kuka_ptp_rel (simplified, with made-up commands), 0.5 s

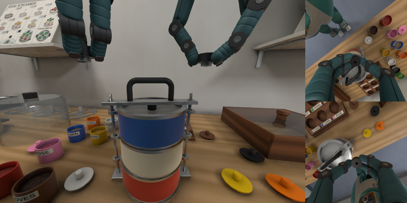R joints 105 44 -60 105 108 -103 -157, 368 -39 260, -1 -1 -100, -44 -90 1, 15, tips 0 -17 145, 12 15 147, -12 15 146. L joints 104 60 -59 122 -65 100 140, 320 116 264, 0 1 -100, 63 77 1, 17, tips 0 17 145, 12 -16 146, -12 -17 147. Torso joints 483. Base. Head 9 14. Camera 201 14 229, 96 14 -25, 15 -99 0

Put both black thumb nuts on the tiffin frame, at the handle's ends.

R: PTP_REL {A1 -0.66, A2 -2.91, A3 -1.36, A4 -7.51, A5 -3.49, A6 -0.25, A7 -5.54}
R: GRIP(0.3)
L: PTP_REL {A1 -2.88, A2 0.40, A3 -1.19, A4 -5.70, A5 -4.32, A6 0.17, A7 -6.99}
L: GRIP(2.0)
